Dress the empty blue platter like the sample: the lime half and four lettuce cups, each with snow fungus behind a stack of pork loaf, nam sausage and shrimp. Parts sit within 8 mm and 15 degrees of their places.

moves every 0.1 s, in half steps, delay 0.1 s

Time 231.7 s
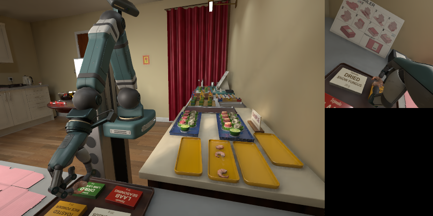C513 R448570334522597491461500408016t517525607i517567609m506544568e450455426

R607490543501470504500i501496498
R608492549501468504500t500502499
R609492555503468504500i501495498m500500499
R608490559503466504500t500503499m500500498
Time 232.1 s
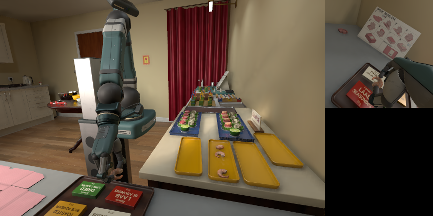C513 R466569343520598495480500402016t517525607i517567608m506544568e453453432

R606490561501466504500i501494497
R608490561501464504500m500500498
R610490561501462504500m500501498
R612490559501460504500i501495498
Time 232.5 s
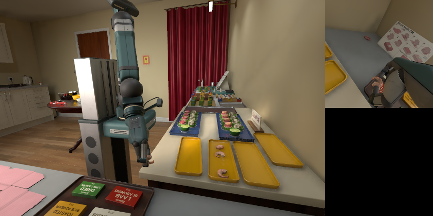C513 R488567357517599501508500400016t517525607i517567608m507544565e456451442

R612490559501460504500
R610492561501460504500
R607492565501460504500
R603492572499460504500
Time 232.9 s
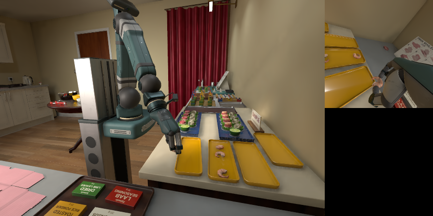C513 R506565367513599504532500405016t517525607i518567608m506545564e457451445

R600492576499460504500
R595492583498460502500
R590492588498460502500
R584494593498460502500
